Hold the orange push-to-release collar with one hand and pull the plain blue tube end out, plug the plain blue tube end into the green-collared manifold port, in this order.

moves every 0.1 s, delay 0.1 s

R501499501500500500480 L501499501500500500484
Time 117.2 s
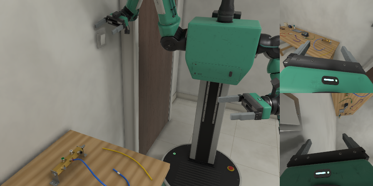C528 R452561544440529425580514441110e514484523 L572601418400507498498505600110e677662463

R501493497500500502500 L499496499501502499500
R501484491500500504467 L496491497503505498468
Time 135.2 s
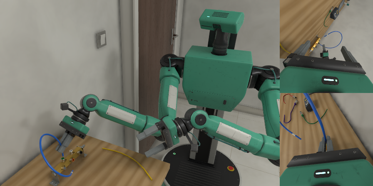C528 R423651413454563437419500559005e529658465 L501633402411534469475408469110e636648417

hold
hold
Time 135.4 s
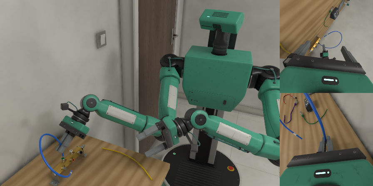C528 R423651413454562437419500559005e529658465 L501633402411534469475408469110e636648417

hold
hold
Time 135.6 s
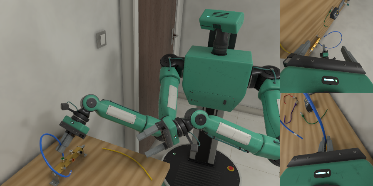C528 R423651413454562437419500559005e529658465 L501633402411534469475408469110e636648417

L502499500
hold
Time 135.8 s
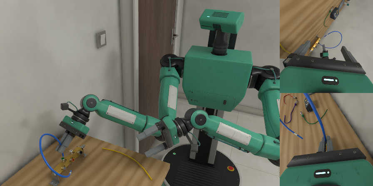C528 R423651413454562437419500559005e529658465 L502633402411534469475408469110e637648417

hold
hold
R500500499501500499500
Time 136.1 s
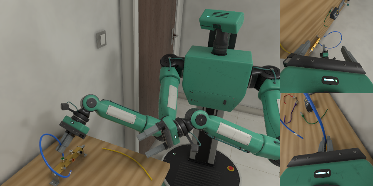C528 R424651413454562437419500559005e529658465 L502633402411534469475408469110e637648417

R499500498501500498500
R499501498501500498500
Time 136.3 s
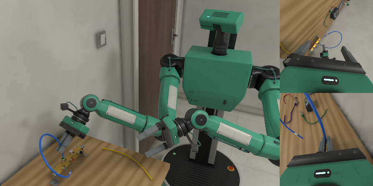C528 R423651412455564437419501559005e529658464 L502633402411534469475408469110e637648417

R499502499
R500503500
